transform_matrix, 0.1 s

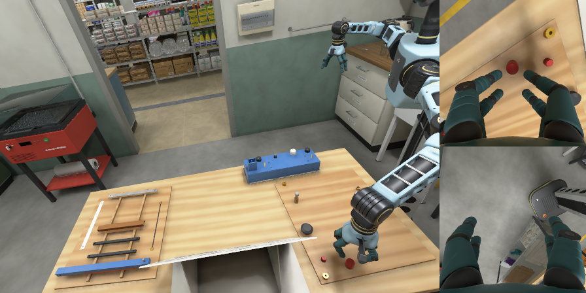R 362 -339 239, 0 0 -100, -87 50 0, 112, tips 19 -66 131, 19 66 131, -19 66 131, -19 -66 131. L 229 744 59, 0 0 -100, 100 0 0, 33, tips 19 25 131, 19 -24 131, -19 -24 131, -19 25 131. Base. Camera 361 1186 770, 41 -69 -60, -90 -41 -14
right matrix: -0.499 -0.866 -0.004 0.362 -0.866 0.499 0.000 -0.339 0.002 0.004 -1.000 0.239; gripper: 0.112; thumb: 0.019 -0.066 0.131; index: 0.019 0.066 0.131; middle: -0.019 0.066 0.131; ring: -0.019 -0.066 0.131
left matrix: -0.002 1.000 0.000 0.229 1.000 0.002 0.000 0.744 0.000 0.000 -1.000 0.059; gripper: 0.033; thumb: 0.019 0.025 0.131; index: 0.019 -0.024 0.131; middle: -0.019 -0.024 0.131; ring: -0.019 0.025 0.131
base: 0.000 0.000 0.000

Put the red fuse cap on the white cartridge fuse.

right matrix: -0.499 -0.866 -0.004 0.362 -0.866 0.499 0.001 -0.339 0.001 0.004 -1.000 0.239
left matrix: -0.007 1.000 0.000 0.228 1.000 0.007 0.000 0.744 0.000 0.000 -1.000 0.056; index: 0.019 -0.025 0.132; middle: -0.019 -0.025 0.132
